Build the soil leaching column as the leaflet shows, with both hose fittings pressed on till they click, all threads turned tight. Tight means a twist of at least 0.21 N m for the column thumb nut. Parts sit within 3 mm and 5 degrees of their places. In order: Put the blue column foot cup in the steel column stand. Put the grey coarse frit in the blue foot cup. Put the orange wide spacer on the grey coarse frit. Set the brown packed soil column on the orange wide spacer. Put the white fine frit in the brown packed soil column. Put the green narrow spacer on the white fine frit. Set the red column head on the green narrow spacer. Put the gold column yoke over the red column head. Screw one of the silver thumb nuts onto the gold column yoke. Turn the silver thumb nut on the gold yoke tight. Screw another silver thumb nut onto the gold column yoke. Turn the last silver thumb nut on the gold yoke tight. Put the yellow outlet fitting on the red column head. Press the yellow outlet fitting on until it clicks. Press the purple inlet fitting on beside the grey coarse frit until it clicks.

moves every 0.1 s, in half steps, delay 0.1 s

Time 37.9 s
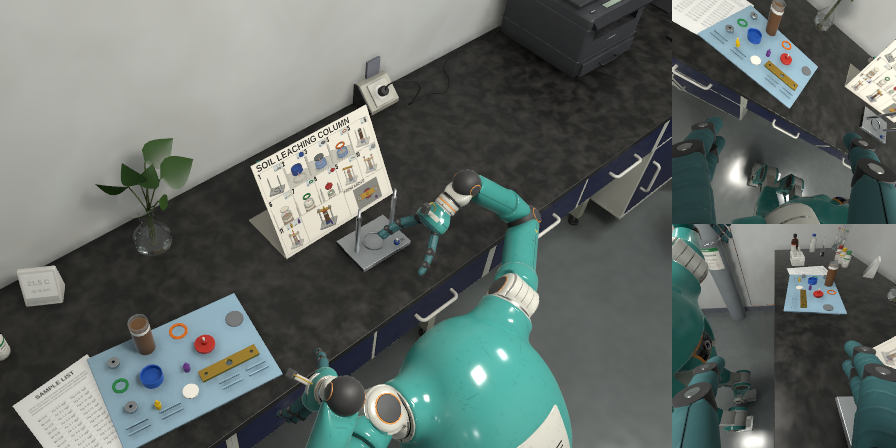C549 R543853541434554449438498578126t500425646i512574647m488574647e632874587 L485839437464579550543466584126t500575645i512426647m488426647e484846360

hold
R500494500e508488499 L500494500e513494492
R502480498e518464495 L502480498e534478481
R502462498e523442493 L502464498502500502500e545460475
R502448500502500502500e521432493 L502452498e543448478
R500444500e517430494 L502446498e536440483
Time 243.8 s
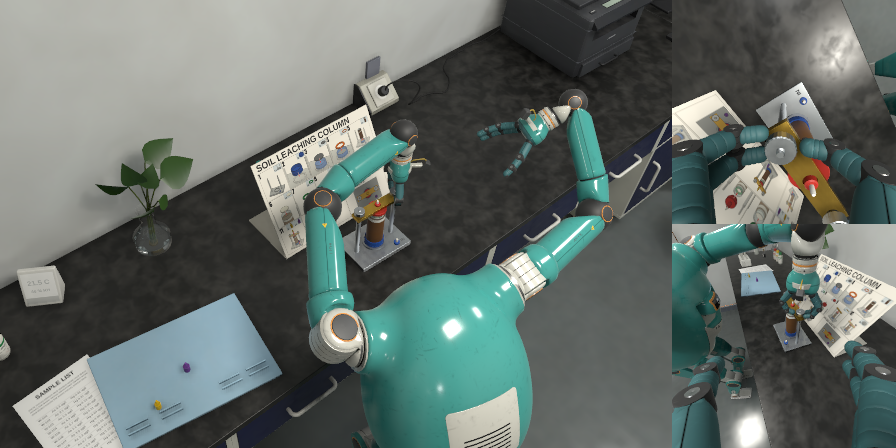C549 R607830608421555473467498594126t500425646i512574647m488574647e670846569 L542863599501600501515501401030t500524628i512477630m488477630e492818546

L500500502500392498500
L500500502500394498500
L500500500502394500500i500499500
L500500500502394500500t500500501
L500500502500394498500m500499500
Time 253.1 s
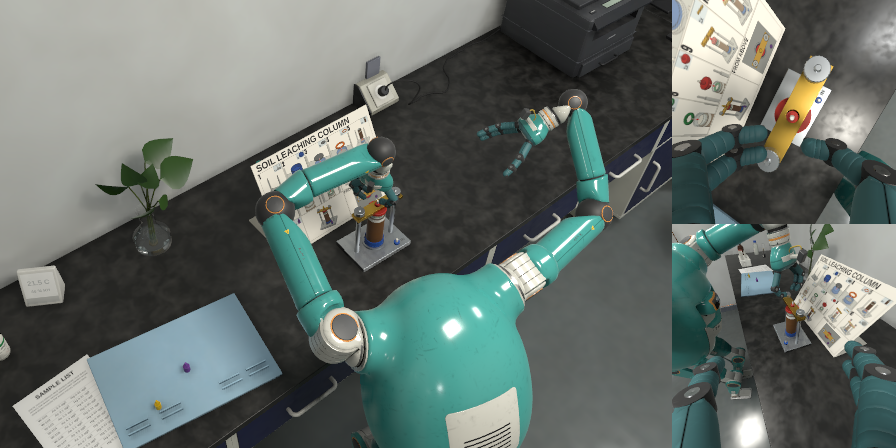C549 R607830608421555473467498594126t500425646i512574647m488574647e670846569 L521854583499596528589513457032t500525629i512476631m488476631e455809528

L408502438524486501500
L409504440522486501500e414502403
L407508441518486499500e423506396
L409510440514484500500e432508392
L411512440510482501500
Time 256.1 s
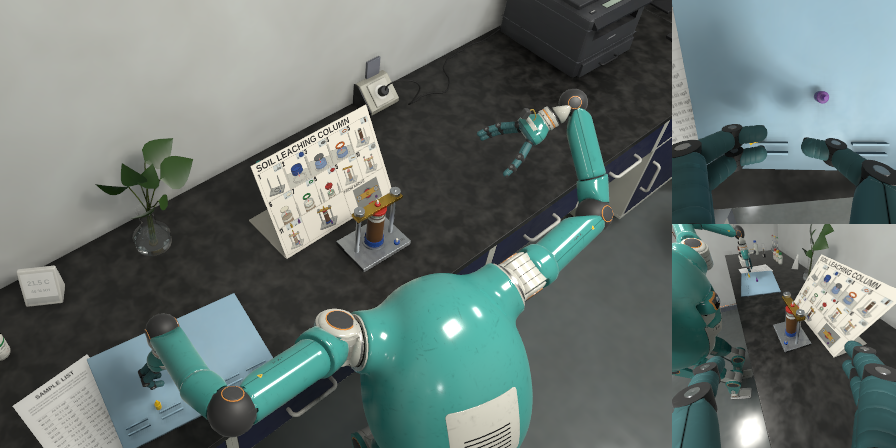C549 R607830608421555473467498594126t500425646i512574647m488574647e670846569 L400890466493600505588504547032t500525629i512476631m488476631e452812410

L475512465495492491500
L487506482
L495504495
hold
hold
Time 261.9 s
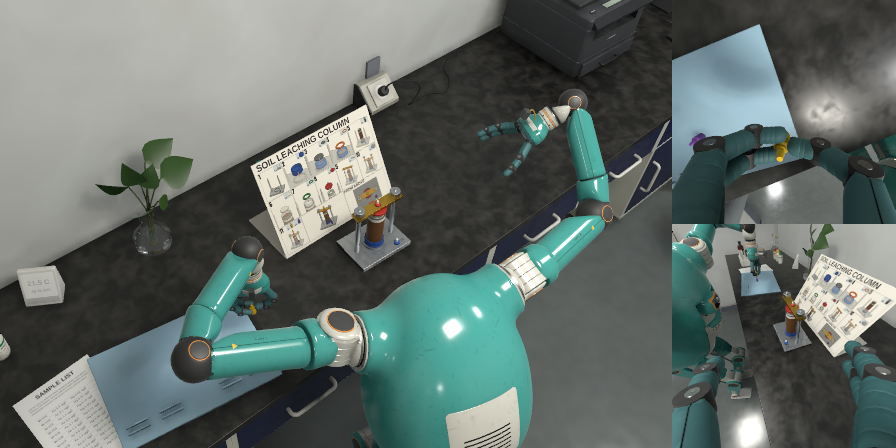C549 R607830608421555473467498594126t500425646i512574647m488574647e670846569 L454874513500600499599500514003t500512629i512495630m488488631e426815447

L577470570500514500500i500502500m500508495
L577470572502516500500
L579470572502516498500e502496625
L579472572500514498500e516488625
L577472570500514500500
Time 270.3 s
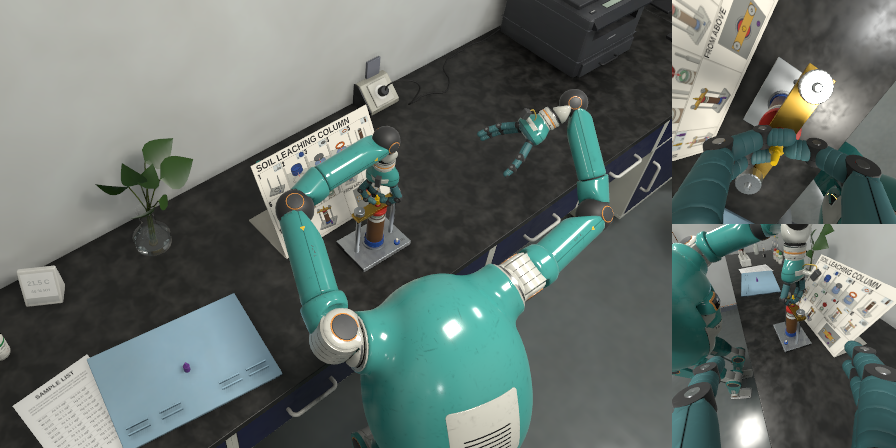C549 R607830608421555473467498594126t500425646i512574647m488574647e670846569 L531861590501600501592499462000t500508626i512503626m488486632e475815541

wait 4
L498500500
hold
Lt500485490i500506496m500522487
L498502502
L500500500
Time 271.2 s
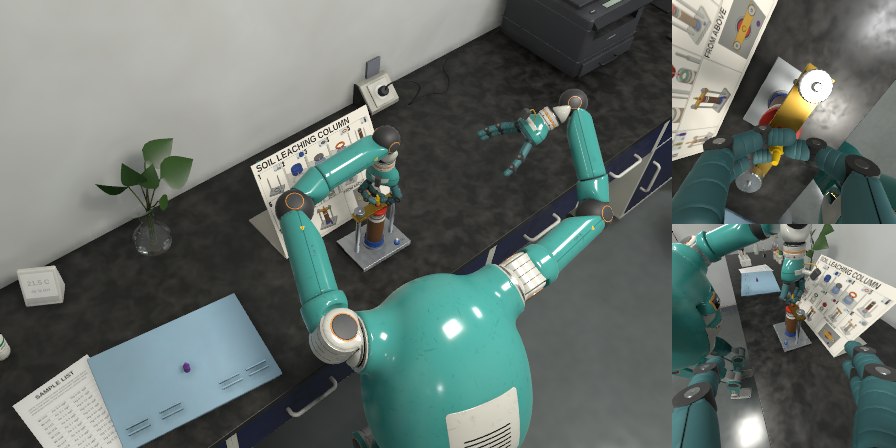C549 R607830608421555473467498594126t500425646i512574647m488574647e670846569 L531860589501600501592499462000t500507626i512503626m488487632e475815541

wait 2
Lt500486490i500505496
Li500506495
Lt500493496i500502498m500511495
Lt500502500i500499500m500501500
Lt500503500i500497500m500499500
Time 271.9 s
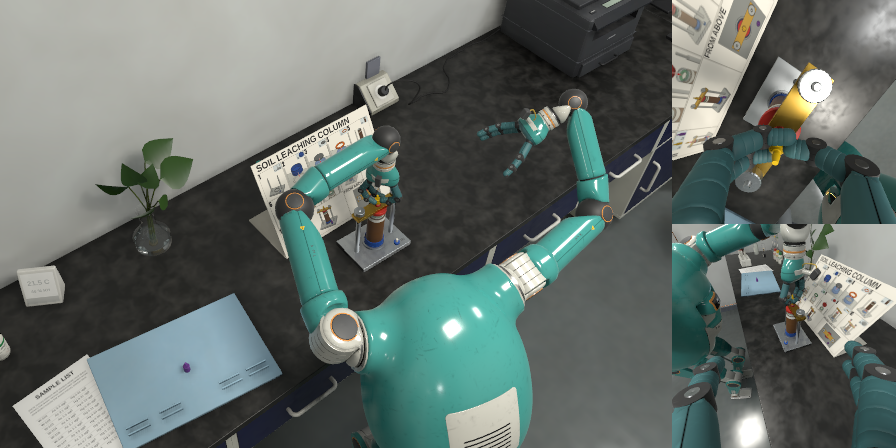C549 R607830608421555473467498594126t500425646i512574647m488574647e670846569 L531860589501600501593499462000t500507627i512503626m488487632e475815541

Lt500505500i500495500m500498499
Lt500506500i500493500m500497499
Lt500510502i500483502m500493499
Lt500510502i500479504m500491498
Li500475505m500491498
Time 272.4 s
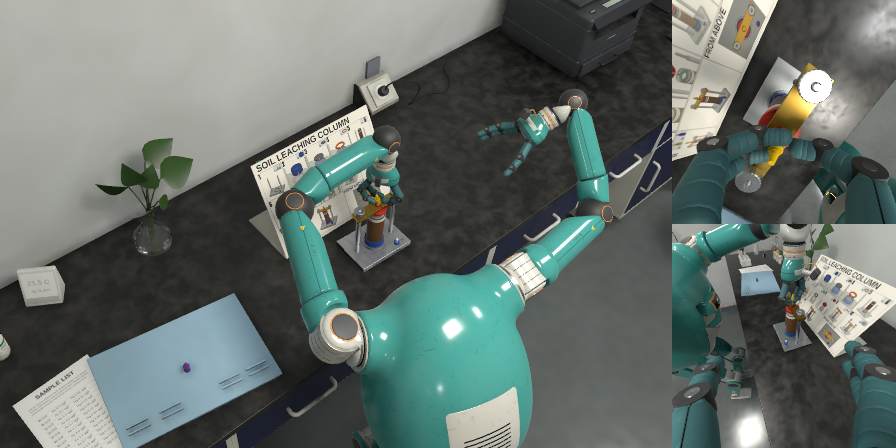C549 R607830608421555473467498594126t500425646i512574647m488574647e670846569 L531860590501600501592499462011t500516627i512494626m488481632e475815541

Lt500504502i500479504m500497499
Li500493502m500502500
Li500502501m500504500
Li500506500
Lt500499500i500506500m500502500
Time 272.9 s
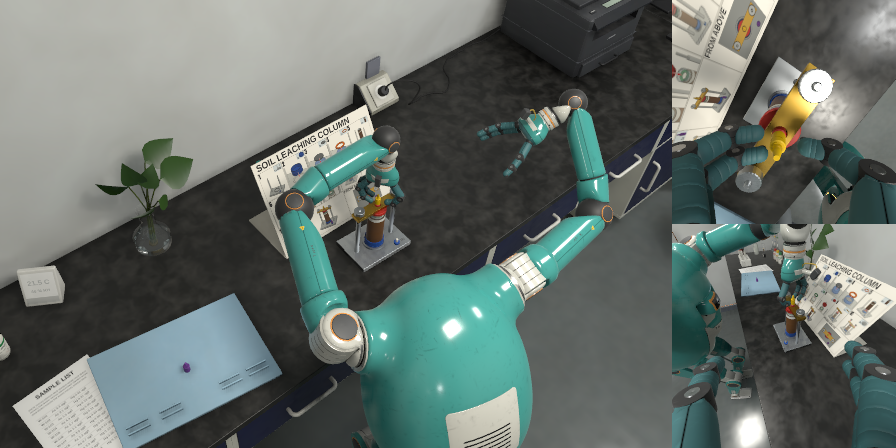C549 R607830608421555473467498594126t500425646i512574647m488574647e670846569 L531860589501600501593499462029t500522629i512474631m488478631e475815541

hold
hold
hold
L494500503
L489500506
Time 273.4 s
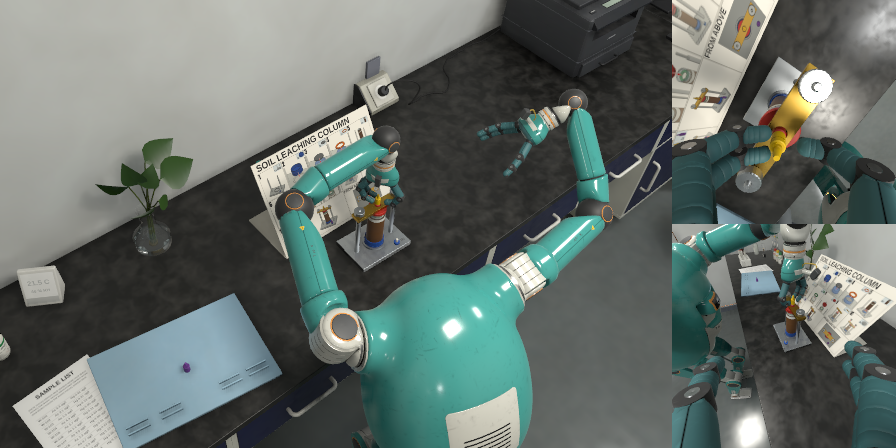C549 R607830608421555473467498594126t500425646i512574647m488574647e670846569 L530860590501600501592499462024t500521630i512480631m488480631e475815541

hold
L496500501
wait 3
Lt500497500i500505500m500505500
hold
Lt500497500i500505500m500505500
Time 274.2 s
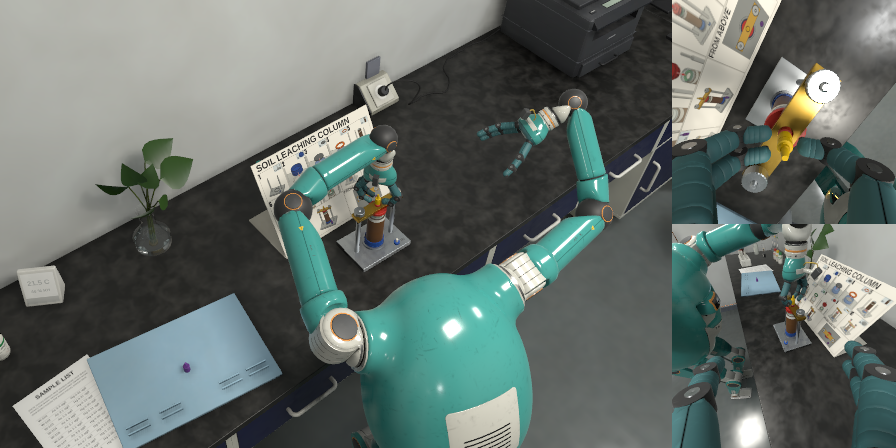C549 R607830608421555473467498594126t500425646i512574647m488574647e670846569 L529860590501600501593499462021t500520630i512482631m488482631e474815541

Lt500497500i500505500m500505500
Lt500497500i500505500m500505500
Lt500496500i500505500m500505500
Lt500496500i500505500m500505500
Lt500501500i500505500m500505500
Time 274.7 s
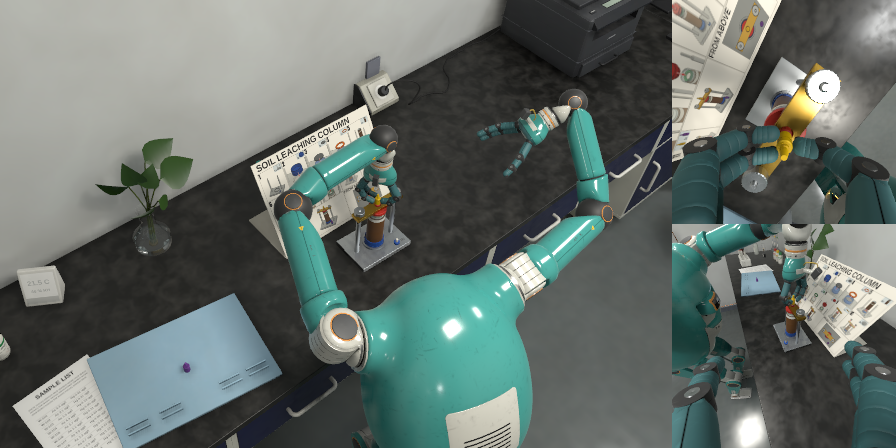C549 R607830608421555473467498594126t500425646i512574647m488574647e670846569 L529860590501600501593499462010t500516630i512489631m488489631e474815541

Li500505500m500505500
L498506502i500500499m500502500
L500512502t500491495i500504497m500504497
L500514500t500483490i500509494m500509494
L500514500t500481489i500512493m500511493
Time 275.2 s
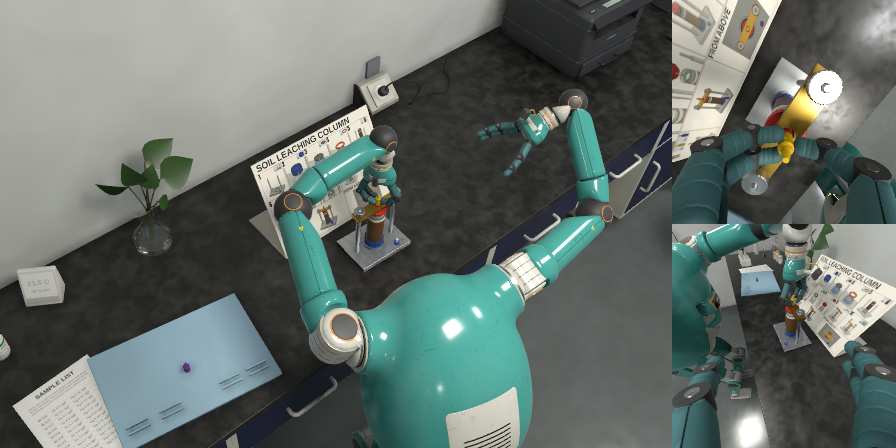C549 R607830608421555473467498594126t500425646i512574647m488574647e670846569 L529862590502600501593499462005t500515629i512493630m488493630e474816541

L500516500t500483489i500513492m500512492
L498518500t500482488i500514491m500513492
L498522500
Lt500483489m500512493
L498522500
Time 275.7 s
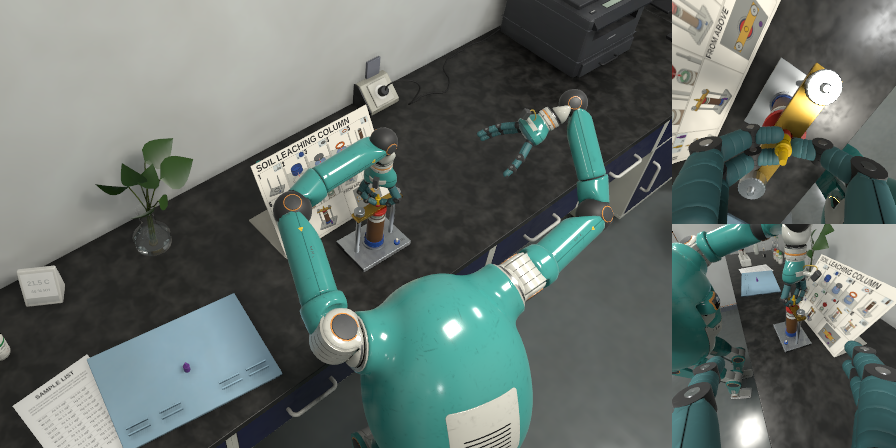C549 R607830608421555473467498594126t500425646i512574647m488574647e670846569 L529862590502600502592499462003t500513628i512492629m488493629e474816541

L498524502
L499524504
L499522504
L497522507
L497524507
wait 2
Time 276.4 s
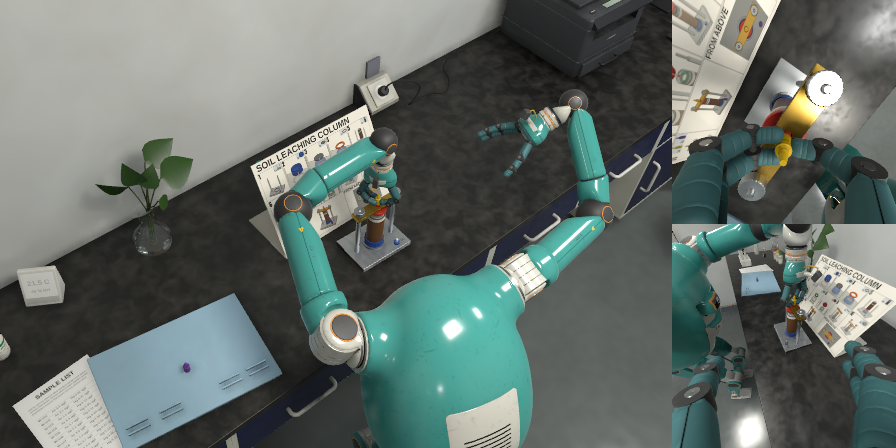C549 R607830607421555473467498594126t500425646i512574647m488574647e670846569 L529862590502600502592499462003t500513628i512492629m488493629e474816541

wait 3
L499508504
L499514504
L498512502
L498508502
L498504500
L498500500m500513492
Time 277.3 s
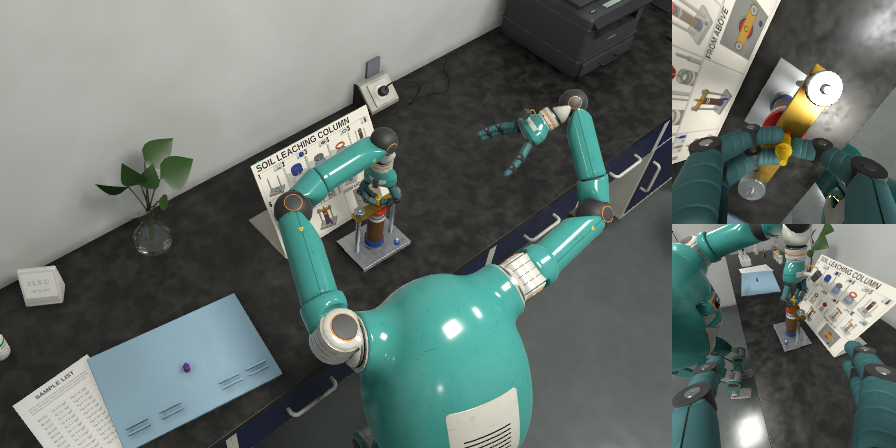C549 R607830608421555473467498594126t500425646i512574647m488574647e670846569 L529862590501600501592499462003t500513628i512492629m488493629e474816541

hold
L498500500
hold
hold
hold
L498498500
hold
L498496500
hold
hold
hold
hold
hold
L498494500
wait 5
L498492500t500485490i500512492m500511492
Lt500489493i500510494m500508494
L498490500t500492495i500507496m500505496
Lt500494496i500506497m500504497
L498490500t500495497i500505497m500503497
Li500504497
Lt500496498m500502498
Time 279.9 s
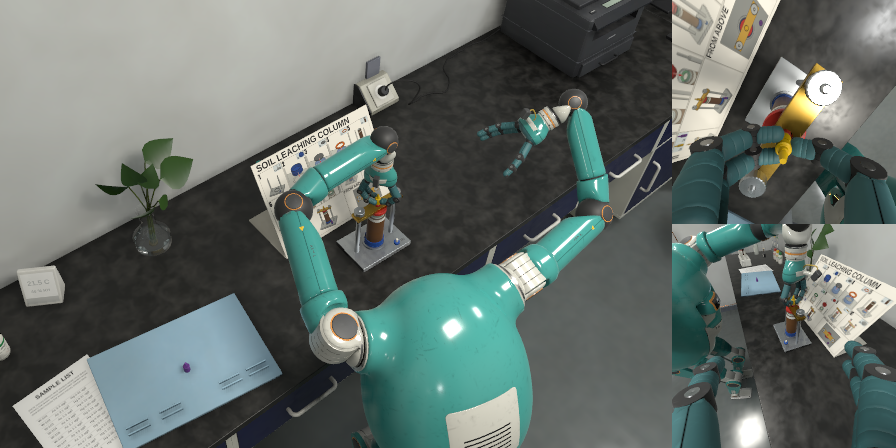C549 R607830608421555473467498594126t500425646i512574647m488574647e670846569 L529862590501600500592499462004t500513629i512492631m488493630e474816541

Lt500496498i500503498
Lt500497498
Lm500502498
hold
Li500502498
Lm500501499
hold
Lt500497498i500501499
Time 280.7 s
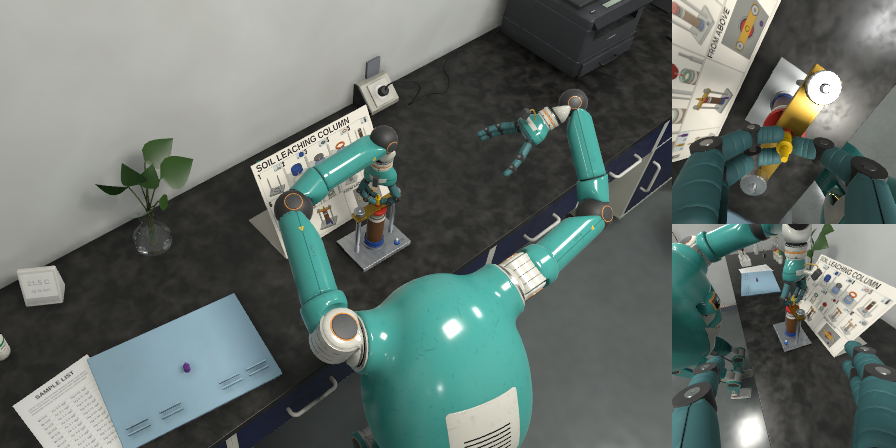C549 R607830608421555473467498594126t500425646i512574647m488574647e670846569 L529861590501600501593499462005t500515630i512492630m488493630e474816541

Lt500499500i500501500m500501500
Lt500501500i500499500m500499500
Lt500502500i500498500m500498500
Lt500503499i500496500m500496500
Lt500504499i500495500m500495500
Lt500507499i500490500m500490500
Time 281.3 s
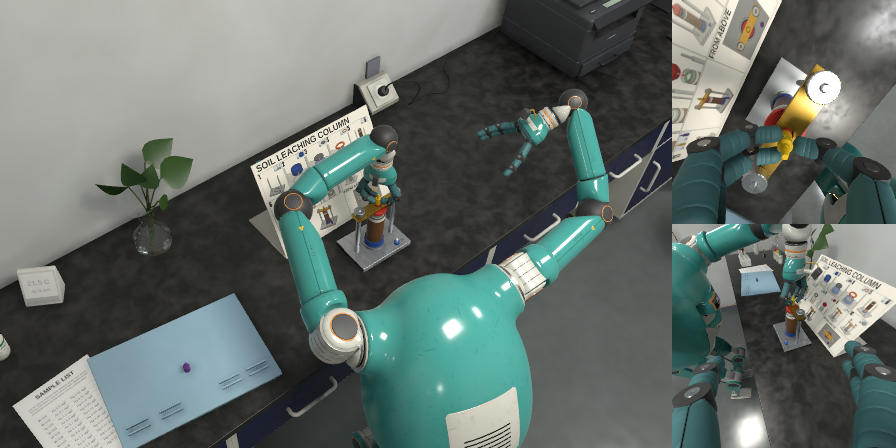C549 R607830608421555473467498594126t500425646i512574647m488574647e670846569 L529860590501600501593499462012t500518630i512489631m488489630e474815541

Lt500504499m500491500
Lt500501500
Lt500499500
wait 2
L500496500
L500478500
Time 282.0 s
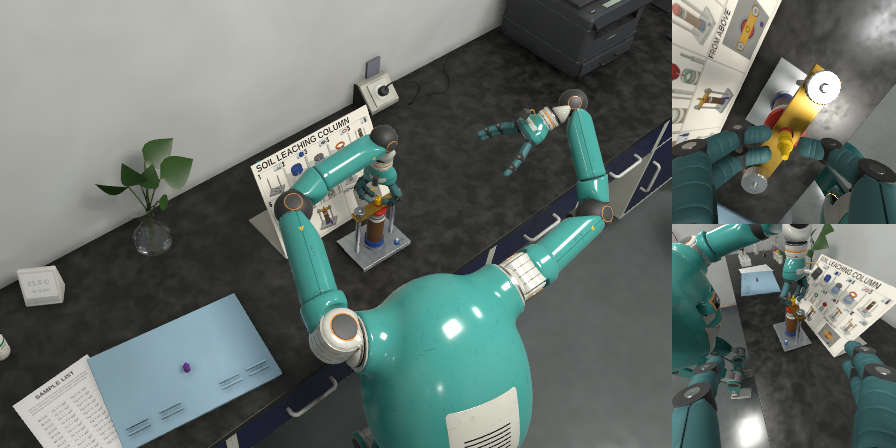C549 R607830608421555473467498594126t500425646i512574647m488574647e670846569 L529861590501600501593499462024t500521630i512480631m488480630e474815541

L497458496
L484454486508502501500
L468464474518504501500
L450482461529508502500
L436498450533508503500
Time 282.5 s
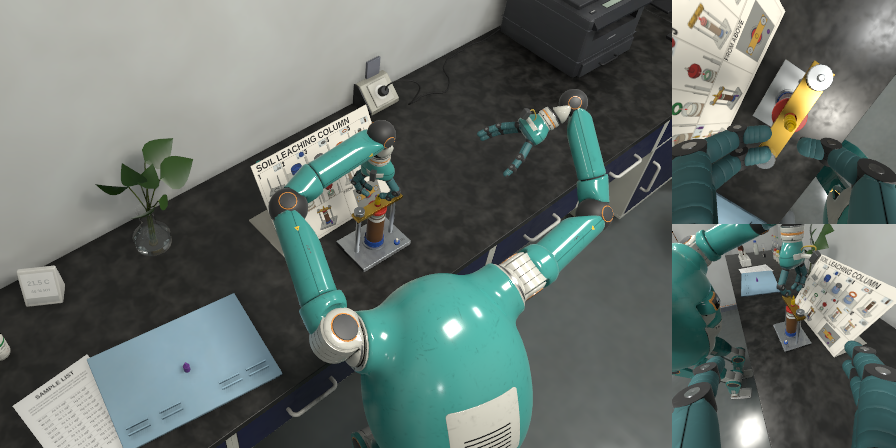C549 R607830608421555473467498594126t500425646i512574647m488574647e670846569 L526852588501600507592502461024t500521630i512480631m488480630e469811537

L429510441535510505500
L425514438535510505500
L422516434531510508500
L417518431528510510500
L416520433520510513500e426506391
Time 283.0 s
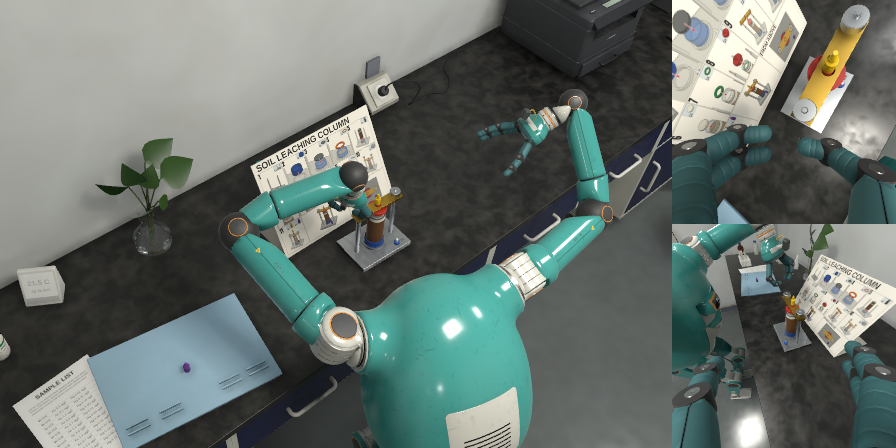C549 R607830608421555473467498594126t500425646i512574647m488574647e670846569 L506854573498592539588521457024t500521630i512480631m488480630e442812517

L410520434514510516500
L410520438507508519500
L411520442499506520500
L409520442493506519500
L407520442489506520500
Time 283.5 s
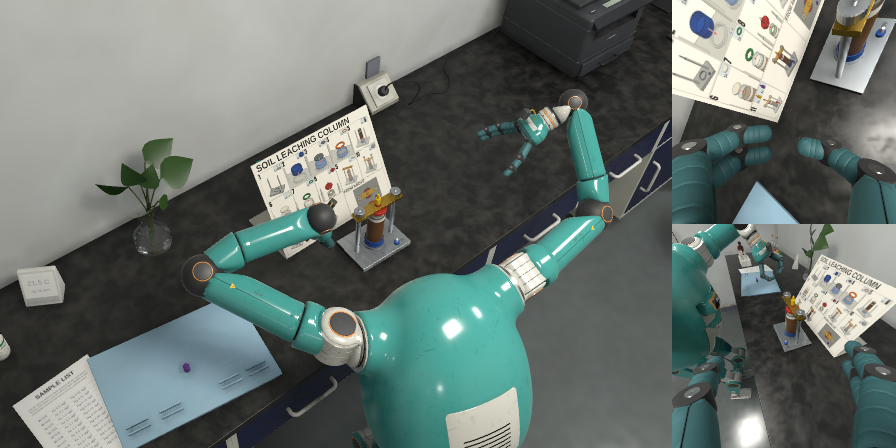C549 R607830608421555473467498594126t500425646i512574647m488574647e670846569 L482859556488585551579539453024t500521630i512480631m488480630e426815487

L411522442484506518500
L411524442480506517500
L413524440480508517500
L414524435480506515500
L420526433478506513500
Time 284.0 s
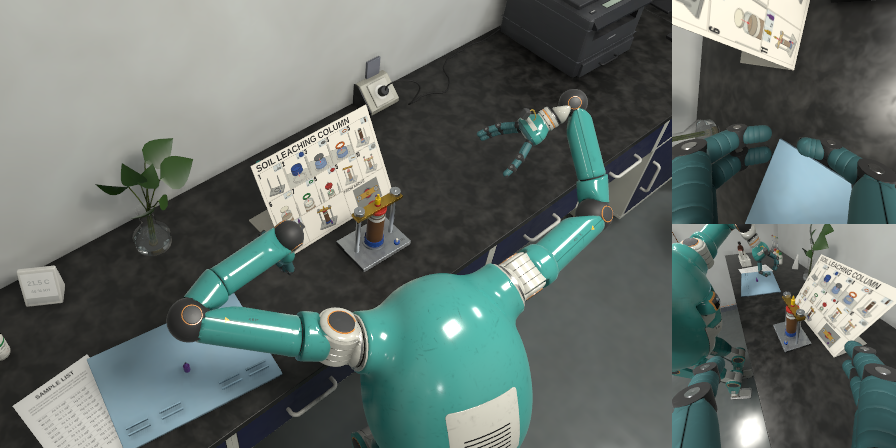C549 R607830608421555473467498594126t500425646i512574647m488574647e670846569 L455866538476589539568544441024t500521630i512480631m488480630e425816454

L423530430476506514500
L429534425476506514500
L432534423476506514500e525496434
L434536422475506510500
L436538422473506508500
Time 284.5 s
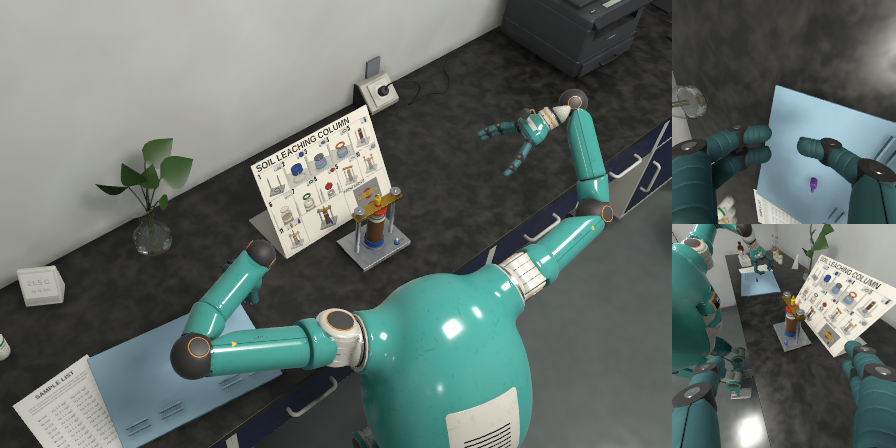C549 R607830608421555473467498594126t500425646i512574647m488574647e670846569 L435875518467592521559537429024t500521630i512480631m488480630e431814435

L436540418470506504500
L438538422472506500500
L436540420471506498500
L436540422471506496500
L441536428471504494500e507498491
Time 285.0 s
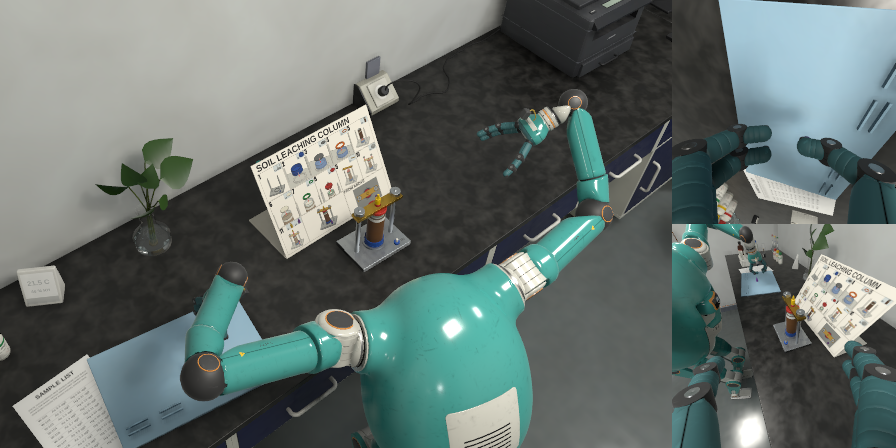C549 R607830608421555473467498594126t500425646i512574647m488574647e670846569 L418886496466594498554518418024t500521630i512480631m488480630e438811426

L449530437475504493500e502502498
L461522455481504495500
L475516469488502498500
L488508486494500499500
hold
